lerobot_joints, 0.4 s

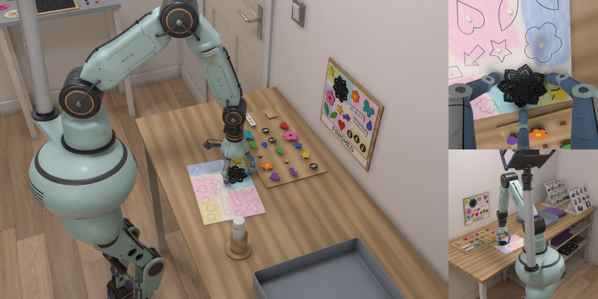R joints 36 42 115 10 19 -66, 344 -267 820, 0 0 -100, 94 34 0, 86, tips 0 -52 147, 44 26 147, -44 26 147. Torso joints 308. Base. Camera -451 -1208 1968, 47 59 -65, 78 -63 -1
{"j1.pos": 36.4, "j2.pos": 42.2, "j3.pos": 114.5, "j4.pos": 10.0, "j5.pos": 19.1, "j6.pos": -65.7, "grip.pos": 61, "thumb_x.pos": 0.0, "thumb_y.pos": -51.5, "thumb_z.pos": 146.9, "index_x.pos": 44.0, "index_y.pos": 25.9, "index_z.pos": 146.8, "middle_x.pos": -43.7, "middle_y.pos": 25.7, "middle_z.pos": 146.7, "t1.pos": 307.9, "forward.pos": 0.0, "left.pos": 0.0, "turn_left.pos": 0.0}

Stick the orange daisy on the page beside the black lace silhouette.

{"j1.pos": 36.4, "j2.pos": 41.5, "j3.pos": 114.8, "j4.pos": 9.8, "j5.pos": 19.6, "j6.pos": -65.5, "grip.pos": 65, "thumb_x.pos": 0.0, "thumb_y.pos": -53.5, "thumb_z.pos": 146.9, "index_x.pos": 46.1, "index_y.pos": 26.9, "index_z.pos": 146.8, "middle_x.pos": -45.9, "middle_y.pos": 26.7, "middle_z.pos": 146.7, "t1.pos": 307.9, "forward.pos": -0.3, "left.pos": -0.1, "turn_left.pos": 0.0}
